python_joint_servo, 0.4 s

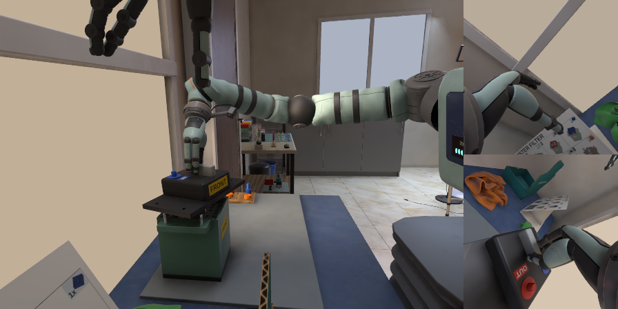R joints 80 37 -43 61 127 -96 -27, 607 -90 250, 10 3 -99, 1 100 3, 8, tips 22 27 104, 21 50 107, 6 45 104. L joints 130 85 -98 114 -127 72 -135, 538 240 444, 34 0 -94, -94 0 -34, 81, tips 13 10 103, 18 -89 104, 3 -90 105. Torso joints 256. Base. Camera 426 501 413, 15 -96 -22, -99 -15 -4
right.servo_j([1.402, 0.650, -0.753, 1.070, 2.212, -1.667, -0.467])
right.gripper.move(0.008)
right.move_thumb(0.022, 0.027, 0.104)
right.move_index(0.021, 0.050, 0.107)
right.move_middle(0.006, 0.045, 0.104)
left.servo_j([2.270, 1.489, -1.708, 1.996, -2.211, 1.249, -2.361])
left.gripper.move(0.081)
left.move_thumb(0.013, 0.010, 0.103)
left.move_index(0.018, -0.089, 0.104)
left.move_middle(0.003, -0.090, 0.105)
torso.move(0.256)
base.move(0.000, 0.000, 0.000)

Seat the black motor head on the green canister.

right.servo_j([1.411, 0.646, -0.750, 1.058, 2.235, -1.693, -0.480])
right.gripper.move(0.000)
right.move_thumb(0.015, 0.070, 0.074)
right.move_index(0.014, 0.023, 0.092)
right.move_middle(0.003, 0.030, 0.094)
left.servo_j([2.270, 1.491, -1.708, 1.999, -2.211, 1.249, -2.361])
